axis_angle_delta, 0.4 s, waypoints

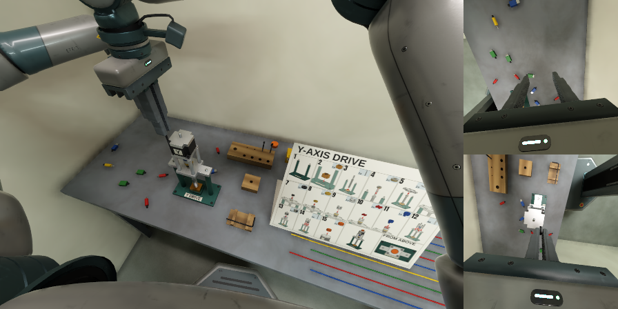R 417 224 1121, 0 0 -100, -99 16 0, 7. L 624 392 1006, -1 0 -100, 99 -16 -1, 60. Base. Head 9 50. Camera 132 15 1398, 63 10 -77, 15 -99 0

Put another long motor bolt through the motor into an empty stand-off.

right position: 0.0 0.0 -0.6; rotation: -0.23 -0.97 0.11 0.2; gripper: 0.7
left position: 0.0 0.0 0.0
head: 0.0 -0.1
